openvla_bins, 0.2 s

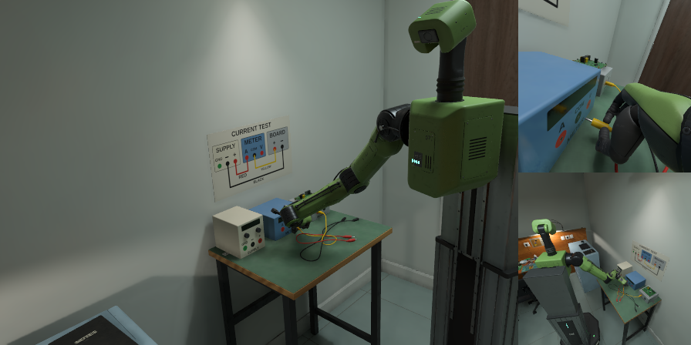R 174 254 1746, -3 73 69, 67 -49 56, 1, tips 17 34 107, 18 56 108, 7 45 63, -10 43 56. Base. Camera 801, -8 -95 -29

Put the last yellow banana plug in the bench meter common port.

127 128 129 126 134 123 0 128 128 128 128 128 128 128 128 128 128 128 128 128 128 128
